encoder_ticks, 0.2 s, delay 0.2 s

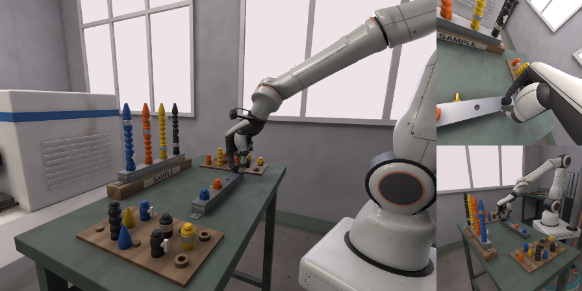R joints -13 -16 135 -42 37 42, 506 57 873, 1 0 -100, 97 -26 1, 11, tips 19 44 177, 22 90 178, 9 63 99, -14 58 88, -31 58 79. Torso joints 352. Base. Camera -11 609 1108, 73 -65 -20, -66 -75 1
1901,1860,3579,1569,2470,2522,11,19,44,177,22,90,178,9,63,99,-14,58,88,-31,58,79,352,0,0,2048

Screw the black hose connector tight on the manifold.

1900,1861,3579,1568,2471,2522,7,3,49,176,38,85,177,9,63,98,-14,58,88,-31,58,79,352,0,0,2048
